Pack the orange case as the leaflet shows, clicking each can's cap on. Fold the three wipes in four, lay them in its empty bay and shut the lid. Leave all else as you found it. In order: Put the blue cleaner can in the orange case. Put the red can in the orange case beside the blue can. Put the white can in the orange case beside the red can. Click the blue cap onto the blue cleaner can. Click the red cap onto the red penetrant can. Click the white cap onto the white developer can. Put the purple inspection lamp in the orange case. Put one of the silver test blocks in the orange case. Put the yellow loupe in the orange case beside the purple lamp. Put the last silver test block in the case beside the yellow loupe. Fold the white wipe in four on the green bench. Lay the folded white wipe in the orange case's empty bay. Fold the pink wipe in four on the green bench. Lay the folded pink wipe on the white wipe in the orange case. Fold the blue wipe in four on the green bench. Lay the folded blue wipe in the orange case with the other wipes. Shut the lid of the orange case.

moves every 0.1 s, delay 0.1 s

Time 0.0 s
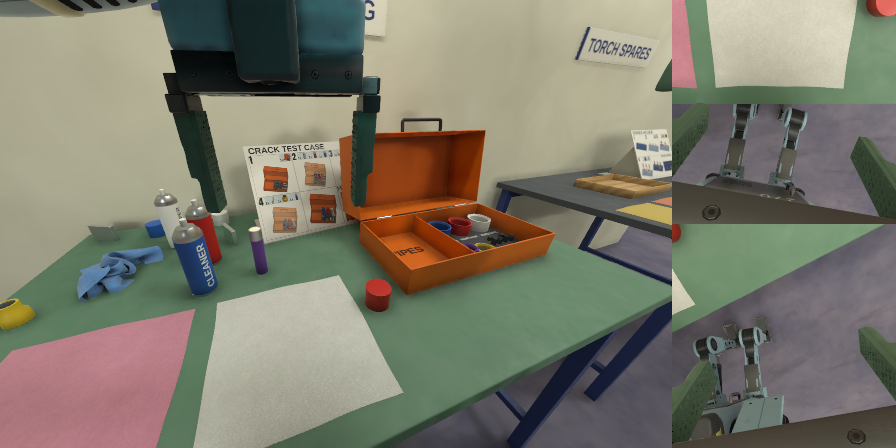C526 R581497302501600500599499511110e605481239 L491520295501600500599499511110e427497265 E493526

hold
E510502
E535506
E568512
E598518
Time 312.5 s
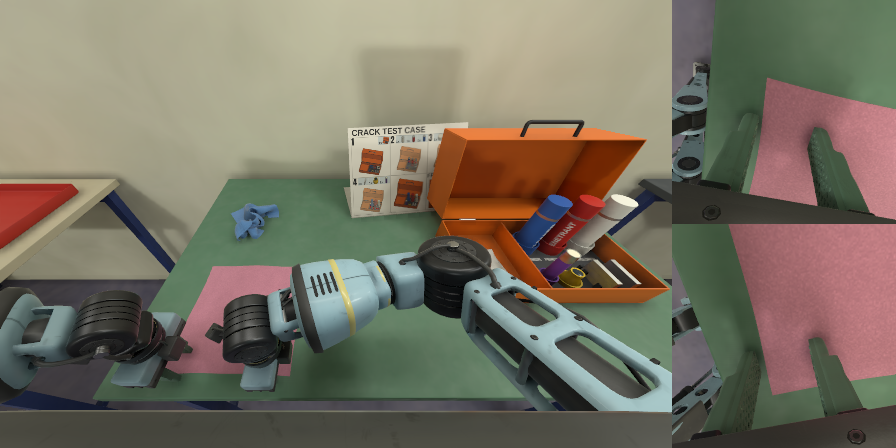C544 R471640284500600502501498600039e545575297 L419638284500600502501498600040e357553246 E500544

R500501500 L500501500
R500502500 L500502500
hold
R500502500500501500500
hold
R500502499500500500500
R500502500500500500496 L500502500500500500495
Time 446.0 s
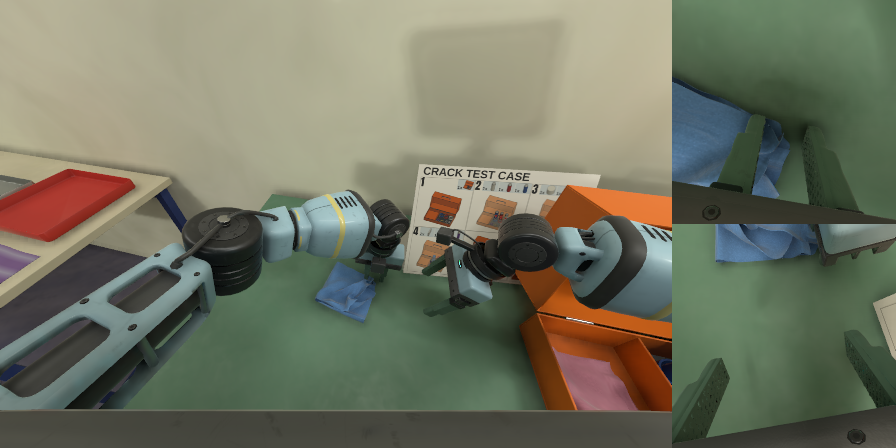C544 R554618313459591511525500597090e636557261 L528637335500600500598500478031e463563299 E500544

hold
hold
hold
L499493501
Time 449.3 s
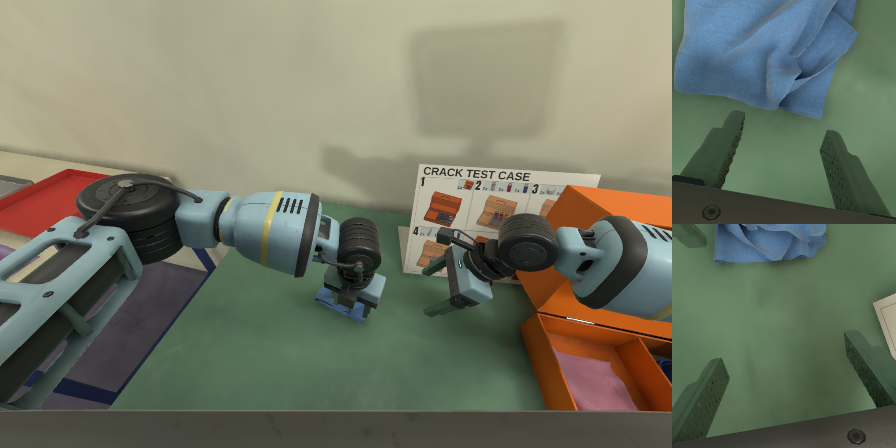C544 R554618313459591511525500597090e636557261 L510625308500600500591500458060e434553305 E500544

L499501502499491501496
L499501502499486502500
L499501502499482502493
L499500502499481502500
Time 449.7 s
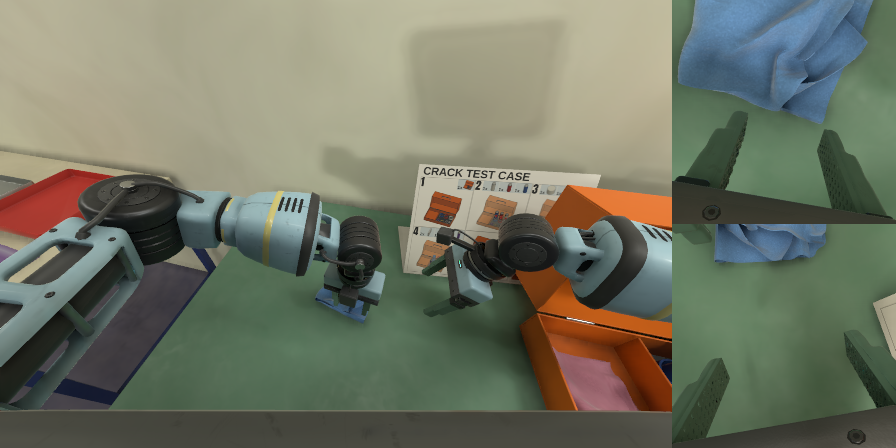C544 R554618313459591511525500597090e636557261 L510625308498600499596501472052e435553305 E500544

L499500503499481502497
L499501503499480502500
L499501502499480502497
L499501502499480502500
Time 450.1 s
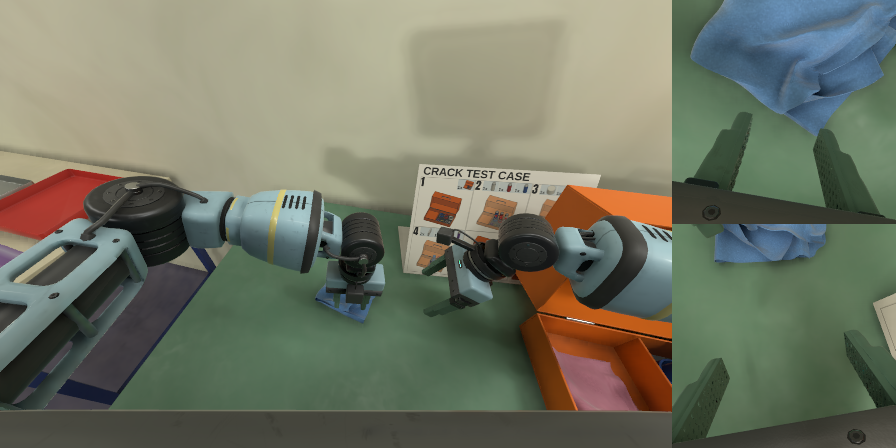C544 R554618313459591511525500597090e636557261 L509626310496600496600504502046e436554305 E500544

L499501503499481502497
L499501502499481502500
L499500502499480502497
L500501503499480502500e501498500
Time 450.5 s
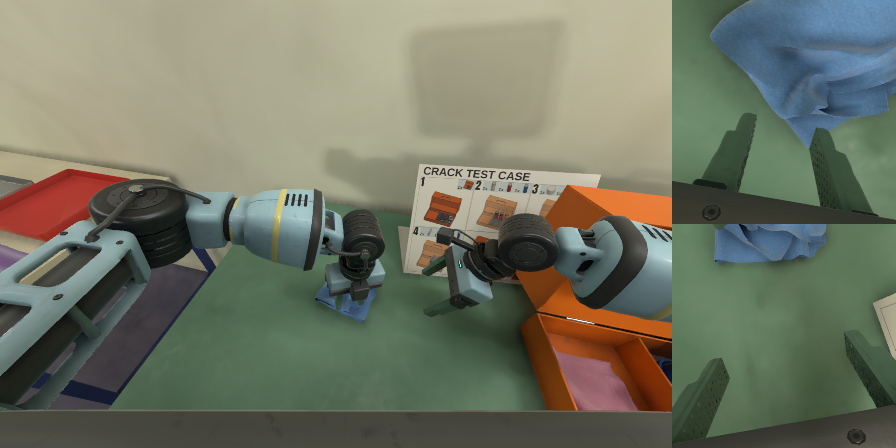C544 R554618313459591511525500597090e636557261 L509626310495600493596507527043e437555305 E500544

L500501503499481502496
L499500502499481502500
L499501502499481502500
L499502502499480502500
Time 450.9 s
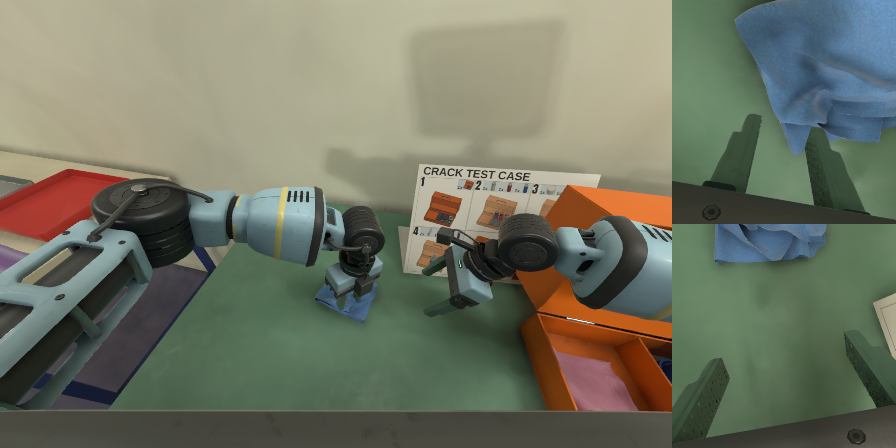C544 R554618313459591511525500597090e636557261 L508626312494599489581511557036e437555305 E500544

L500503502499480502495
L499505502498481503500
L499507501498481504500
L499507500498481505500
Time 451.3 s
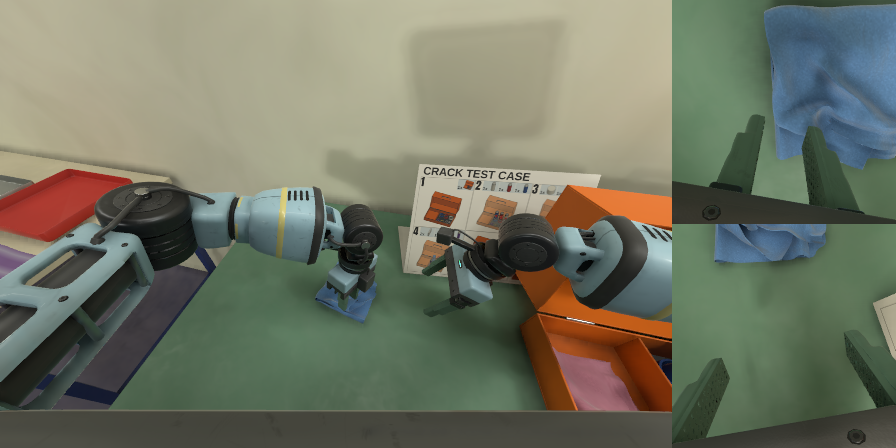C544 R554618313459591511525500597090e636557261 L508628313494599485561516578031e438557305 E500544

L499508500499482504497
L499511500499487503500
L499513501499492502500
L500512500
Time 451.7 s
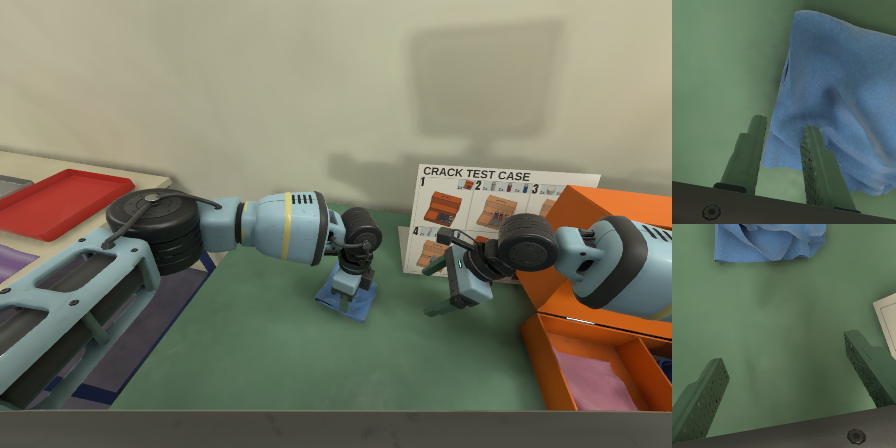C544 R554618313459591511525500597090e636557261 L508631313492598481541520589028e439559304 E500544

L500509500
L500505500
hold
hold
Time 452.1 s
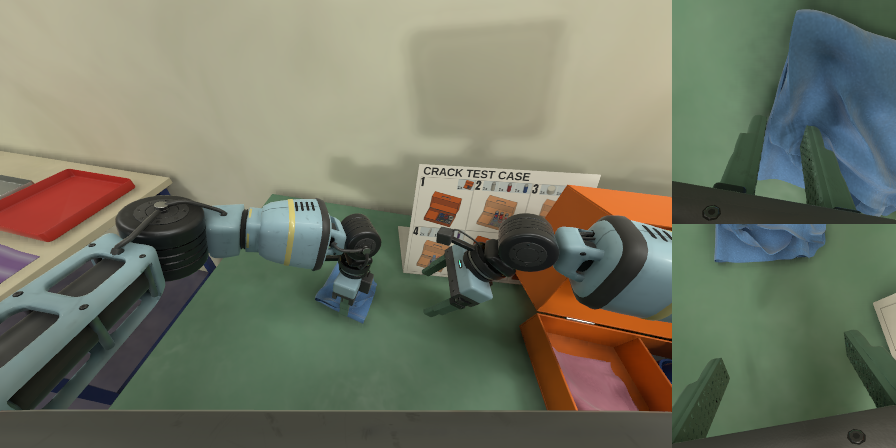C544 R554618313459591511525500597090e636557261 L508635313492598480539521590028e440561304 E500544

L500502500
L500503500
L500504500
L500504500
